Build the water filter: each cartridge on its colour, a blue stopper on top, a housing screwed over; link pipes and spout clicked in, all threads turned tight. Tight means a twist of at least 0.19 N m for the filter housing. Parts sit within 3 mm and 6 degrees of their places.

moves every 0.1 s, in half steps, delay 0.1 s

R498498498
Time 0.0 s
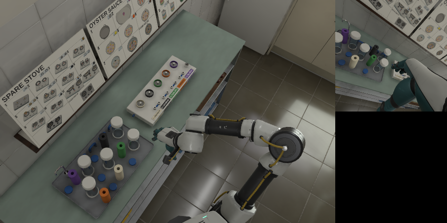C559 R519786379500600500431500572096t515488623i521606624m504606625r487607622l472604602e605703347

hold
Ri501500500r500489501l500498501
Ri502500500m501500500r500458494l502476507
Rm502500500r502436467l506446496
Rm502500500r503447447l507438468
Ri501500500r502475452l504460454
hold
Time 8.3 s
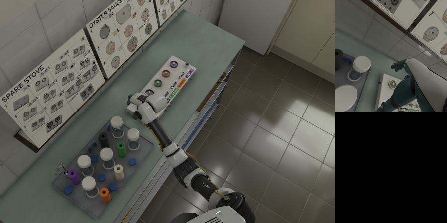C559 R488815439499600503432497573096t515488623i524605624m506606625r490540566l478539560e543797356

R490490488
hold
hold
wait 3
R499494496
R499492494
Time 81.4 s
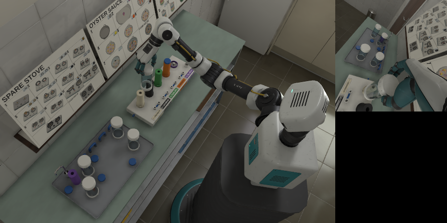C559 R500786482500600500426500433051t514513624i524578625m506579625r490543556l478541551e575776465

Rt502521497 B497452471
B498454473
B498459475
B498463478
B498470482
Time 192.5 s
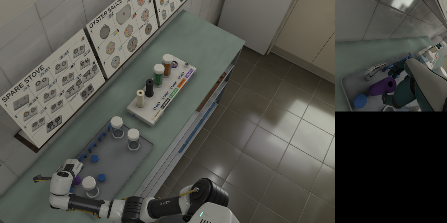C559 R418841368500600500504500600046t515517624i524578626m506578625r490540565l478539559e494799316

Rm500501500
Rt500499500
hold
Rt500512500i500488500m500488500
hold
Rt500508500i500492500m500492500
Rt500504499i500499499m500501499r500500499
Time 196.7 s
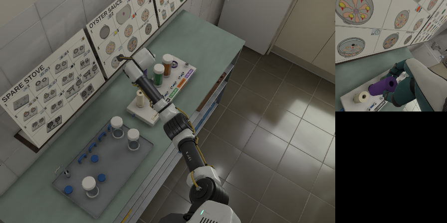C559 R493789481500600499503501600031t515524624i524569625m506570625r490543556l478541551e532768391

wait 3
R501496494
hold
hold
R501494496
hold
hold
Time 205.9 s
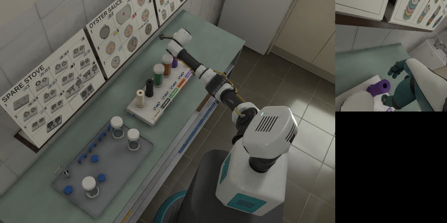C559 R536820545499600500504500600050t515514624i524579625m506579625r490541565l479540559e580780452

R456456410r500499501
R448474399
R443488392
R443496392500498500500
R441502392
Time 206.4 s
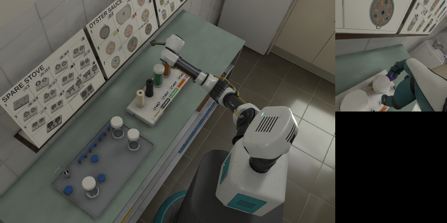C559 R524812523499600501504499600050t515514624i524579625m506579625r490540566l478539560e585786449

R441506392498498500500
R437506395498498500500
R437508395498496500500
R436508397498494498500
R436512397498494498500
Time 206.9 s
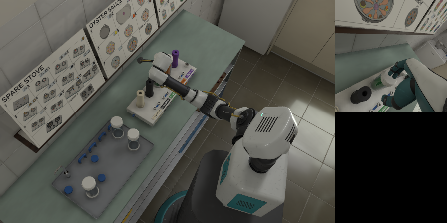C559 R510814498498600500501500600050t515514624i524579625m506579625r490540566l478539560e575798436

R432512400500494498500
R433514402500494500500
R431514404500494500500
R433514404500494500500
R433514404500494498500
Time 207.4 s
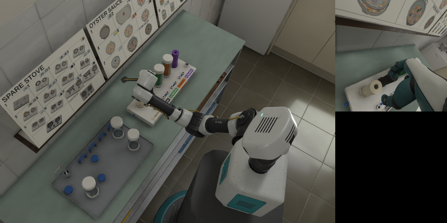C559 R492818474499600500496500600050t515514624i524579625m506579625r490540566l478539560e559805416

R433514402500494498500
R433512404500494500500
R434510402
R437506403
R440504409
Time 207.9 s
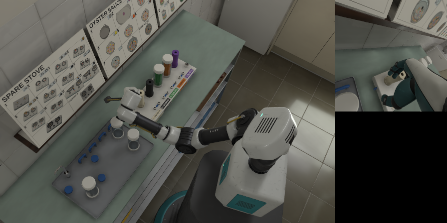C559 R476822450500600500492500600050t515514624i524579625m506579625r490540566l478539560e546803395

R453504427
R470502452
R486500476
hold
R502496498
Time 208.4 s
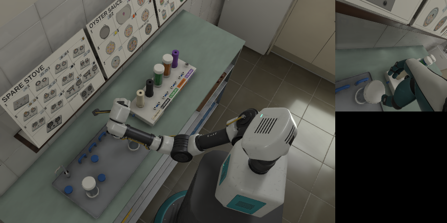C559 R466823437500600500492500600050t515514624i524579625m506579625r490540566l478539560e540799384

hold
hold
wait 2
R502498500
hold
hold
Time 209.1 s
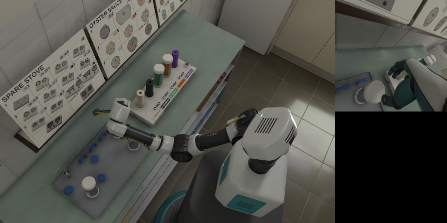C559 R467823437500600500492500600050t515514624i524579625m506579625r490540566l478539560e540799384

hold
hold
B501505500
B504513500
B507524500
B510534500
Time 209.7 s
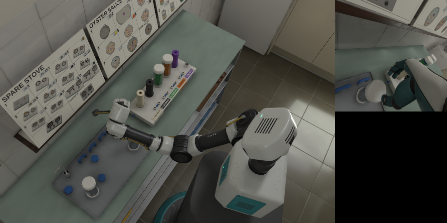C559 R466823436500600500492500600050t515514624i524579625m506579625r490540566l478539560e539799382

B512543501
B514551501
B516558501
R502498500 B518562500
B519565501
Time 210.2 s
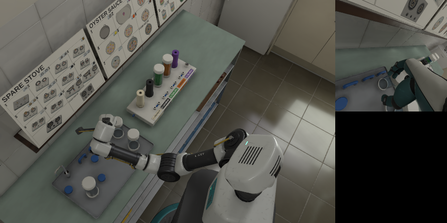C559 R451823412500600500492500600050t515514624i524579625m506579625r490540566l478539560e526799361

B519568501
B519569501
B519569500
B519566500
B518563501
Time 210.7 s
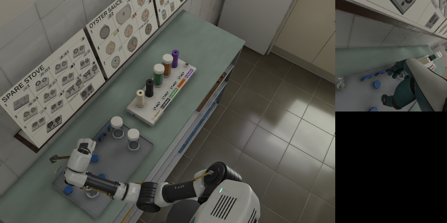C559 R431823381500600500491500600050t515514624i524579625m506579625r490540566l478539560e507799331

B516557501
B514550501
B512543500
B509534500
B507524500
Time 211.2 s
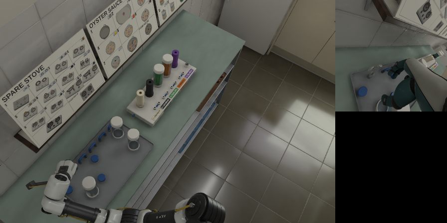C559 R416823357500600500491500600050t515514624i524579625m506579625r490540566l478539560e491799306

B504514500
hold
hold
hold
hold
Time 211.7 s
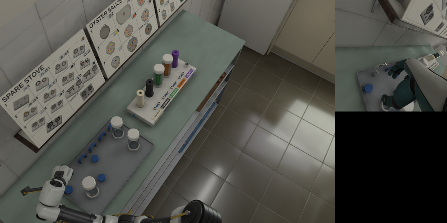C559 R414823353500600500491500600050t515514624i524579625m506579625r490540566l478539560e488799300

hold
hold
hold
hold
hold
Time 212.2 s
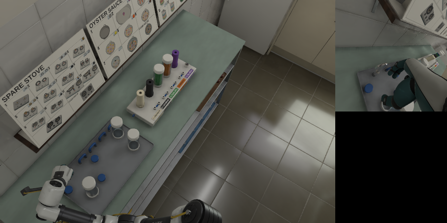C559 R414823353500600500491500600050t515514624i524579625m506579625r490540566l478539560e487799300

R504508499t500502500i500499500
R504520499t500508500i499496500m500497500r500501499l500501499
R504538497t500503500i500498500m500499500r500501500l501500500
R501548496t501509499i499495499m500495499r500501498l501501499
R501570494t500498500i501500500m500499500r500500501l500500501
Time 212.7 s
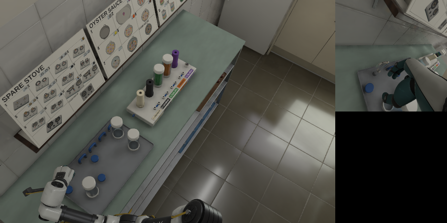C559 R414829353500600500491500600043t515519624i524577625m506577625r490541566l479539559e489800300

R499584496i500501500
R501590496
R502584498
R502562498
R502538498
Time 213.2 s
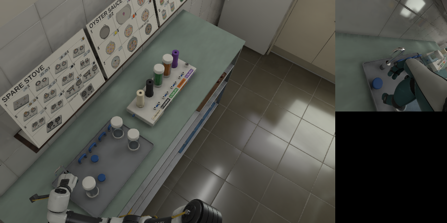C559 R414850353500600500491500600044t515517624i524577625m506576625r490540566l478539560e492803300

R501514496
hold
hold
hold
R497504505
R494510513
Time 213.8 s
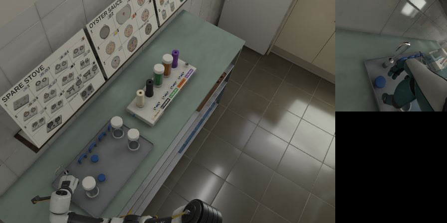C559 R414853353500600500491500600044t515517624i524577625m506576625r490540566l478539560e493804301

R493514517
R494512515
R497512509
R498512502
R500512498
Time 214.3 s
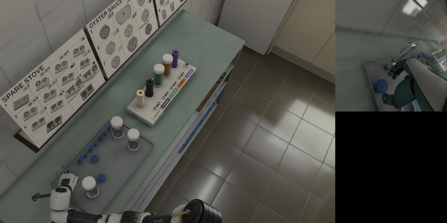C559 R412857357500600500491500600044t515517624i524577625m506576625r490540566l478539560e491802304

R501514496
R502516498
R502520498
R502518500
R502514498
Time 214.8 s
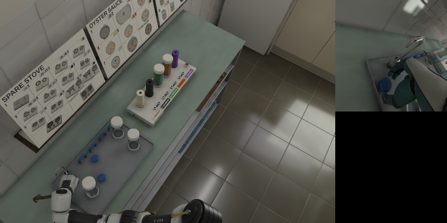C559 R412862356500600500491500600044t515517624i524577625m506576625r490540566l478539560e490801304

R502506498
hold
hold
Rt501504500i500495500m500495500
Ri500489500m500490500
Rt500504500m500496500
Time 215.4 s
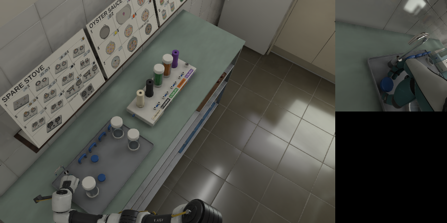C559 R412864356500600500491500600040t515519624i524575625m506574625r490540566l478539560e490801305

Rt500504500i500495500m500496500
Rt500502500i500500499m500501500
Rt501507499i499499499m500497499r500500498l501500498
Rt501509498i499497499m500497499r500500497
Rl501500497
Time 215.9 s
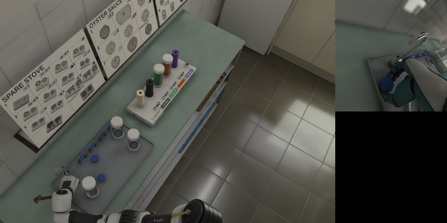C559 R412864356500600500491500600033t515522624i524571625m506568625r490540565l479539559e490801305

R502494498t501507499i500494499m500497500r500500497l501500497
R504480497r500500497
R505462495t500505499l500500498
R509430492t500504499i499495499m500499499r500500497l500500498
R513404492l500500498
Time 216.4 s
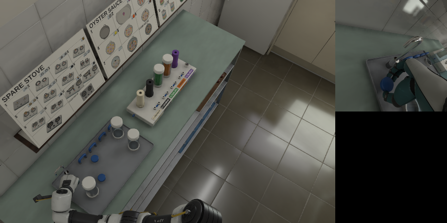C559 R413860356500600500491500600032t515522624i524570625m507567625r491540561l479539555e491802304

R520388497t501506499r499501498l500501498
R525390506t501507499r499501498
R536398530t501508499m500498500l500501499
R548416557r500501498l500501499
R558438577i500495499l500501498
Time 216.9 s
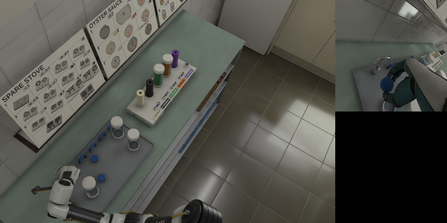C559 R419835359499600500491500600032t515522624i524570625m507567624r490541558l479541553e494804303

R560452589500498500500
R559466595r500501499
R561472597
R561480595500498498500
R559480595
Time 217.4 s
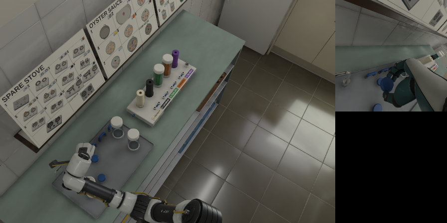C559 R434826383499600500490500600031t515522624i524570625m507567625r490542557l478541551e502807321

R559480597
R561482597502498500500
R563480597
R563478597
R563478595500498502500
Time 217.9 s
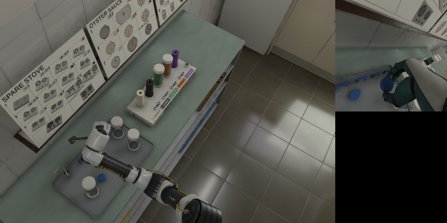C559 R449822407500600500488500599031t515522624i524570625m507567625r490542557l478541551e515803342

R561478595
R563478595500498500500
R563476595502498500500
R565476594502498500500
R565476594500498500500
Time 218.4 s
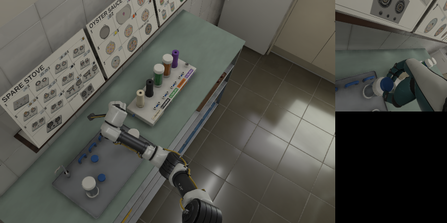C559 R464818432500600500486500599031t515522624i524570625m507567625r490542557l478541551e529793360

R565476594500498500500t502508499i499495499r500501499
R564476592
R562476591502498502500
R557478584502496502500
R545482563
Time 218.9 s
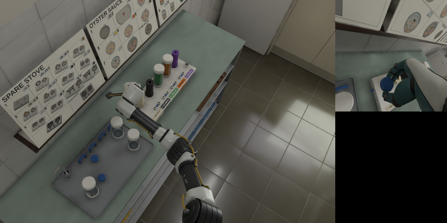C559 R479813456500600499485501599031t516522624i524570625m507567625r490543556l478541551e536781370

R529490540
R513492516
hold
R501496496
hold
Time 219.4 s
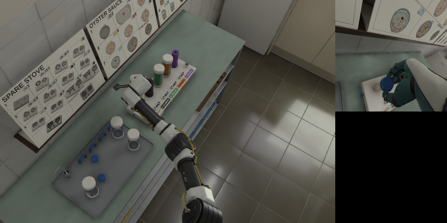C559 R484811464500600500483500599031t516522624i524570625m507567625r490543556l478541551e534776372

hold
B500499500
B499497500
B498493500
B497488500
B496484500
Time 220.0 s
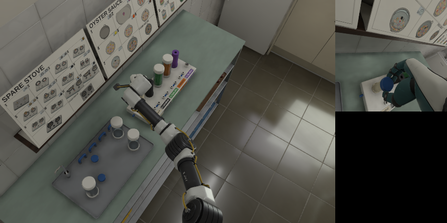C559 R485811464500600500484500599031t516522624i524570625m507567625r490543556l478541551e535776373

B494481500
B493477500
B493474500
B492471499
B491468499
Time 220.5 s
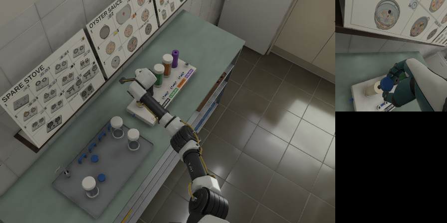C559 R491812474500600500484500599031t516522624i524570625m507567625r490543556l478541551e540776383

Rt500507499m500497499 B490465500
B490463500
B489460500
Rt500507499m500499500 B489459499
Rt500505499i499496500r500500501l500500501 B488458499
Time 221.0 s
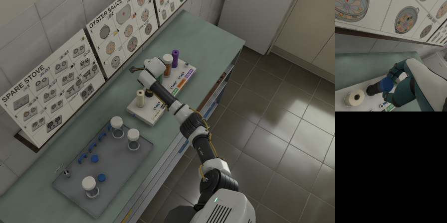C559 R501811490500600500484500599031t515522624i524570625m507567625r490543556l478541551e550776399

Rr500499502 B488456499
B488456500
Rl501500501 B488456500
B488457500
B488457499
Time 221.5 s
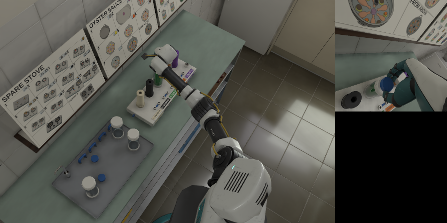C559 R514812510500600500484500599032t515522624i524570626m507567625r490542558l478541552e563776418

B488458499
B489459500
B489461500
B490464500
B490465499
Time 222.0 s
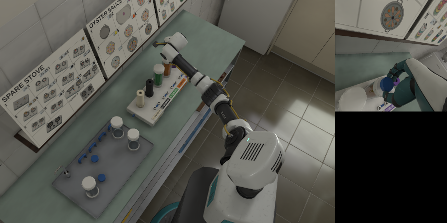C559 R526812529500600500484500599032t515522624i524570626m507567625r490542558l479541552e575776437

B491468499
B492471500
B493475500
B494478500
B495482500
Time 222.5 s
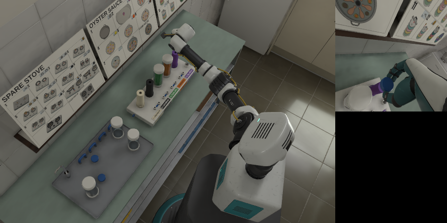C559 R535812543500600500484500599032t515522624i524570626m507567625r490542558l479541552e584776452

B496485500
B497489500
B498493500
hold
hold
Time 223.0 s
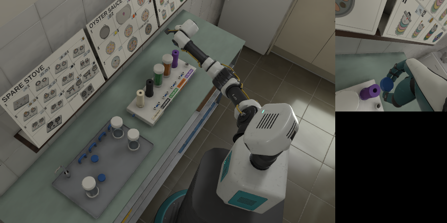C559 R539812550500600500484500599032t515522624i524570626m507567625r490542558l479541552e588776458

hold
R501506494
R501520494
R500540490
R498550486
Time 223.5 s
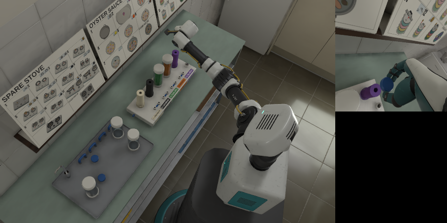C559 R538813549500600500484500599032t515522624i524570626m507567625r490542558l479541552e588777457

R498546486
R498530490
R501510496
R501502496
hold
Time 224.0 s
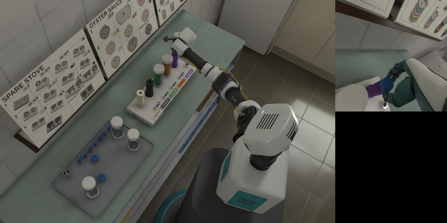C559 R538823547500600500484500599032t515522624i524570626m507567625r490542558l479541552e588780455

hold
hold
R502504498
R504514497
R503518495
R501514496
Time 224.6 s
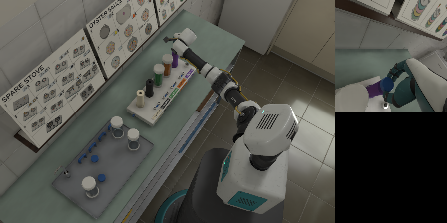C559 R538825548500600500484500599032t515522624i524570626m507567625r490542558l479541552e587781455

R501510496
R502508498
hold
R501498496
hold
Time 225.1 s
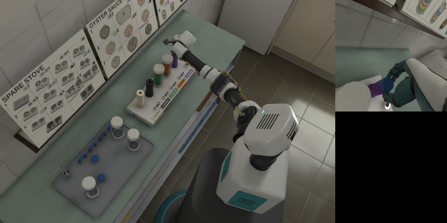C559 R538828548500600500484500599032t515522624i524570626m507567625r490542558l479541552e586782454

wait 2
Rt500503500i500498500
Rt500500501i500500501m500499500
Rt500498500i500502500m500502500
Rt500496500i500504500m500505500
Rt500494499i500508499m500510500r500500502l500499502
Rt500496500i500506499
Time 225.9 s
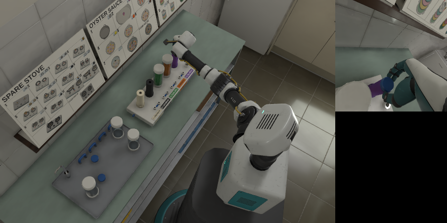C559 R538829548500600500484500599038t515519625i524573626m507570625r490542558l479541553e586782454

Rt500499500i500503499r500497504l501498503
Rr500498504l501498503
R501486494i500499500l501498503
R499470492500498500500r500500502l500500502
R490448479500496500500r500500502l500500502
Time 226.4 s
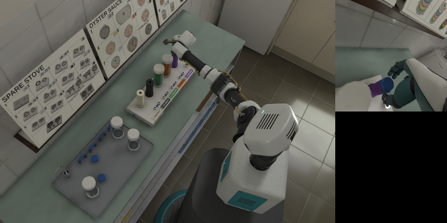C559 R538828547500600500484500599045t515517624i524577625m507577625r490540563l479538557e587782454

R478428457500492500500r500500502
R462426431500486500500
R453436413500480500500r500500501l500500501
R444456400500476500500
R439470395500472500500
